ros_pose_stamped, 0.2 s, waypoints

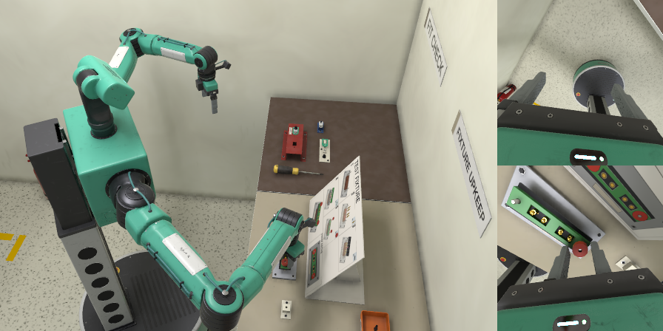R 487 -417 66, -1 0 -100, 34 -94 -1, 35. L 484 291 228, 0 0 -100, 0 -100 0, 110. Base. Camera 41 -1209 1437, 26 65 -71, 92 -39 -2
right_pose: {position: {x: 0.4872, y: -0.4166, z: 0.0656}, orientation: {x: -0.985, y: -0.172, z: 0.006, w: 0.002}}
right_gripper: {position: 0.0351}
left_pose: {position: {x: 0.4843, y: 0.2906, z: 0.2284}, orientation: {x: -1.000, y: 0.000, z: 0.001, w: 0.000}}
left_gripper: {position: 0.1100}
base: {forward: 0.0000, left: 0.0000, turn_left: 0.000}

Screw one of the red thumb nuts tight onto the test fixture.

right_pose: {position: {x: 0.4875, y: -0.4162, z: 0.0657}, orientation: {x: -0.984, y: -0.176, z: 0.006, w: 0.002}}
left_pose: {position: {x: 0.4845, y: 0.2906, z: 0.2282}, orientation: {x: -1.000, y: 0.000, z: 0.001, w: 0.000}}
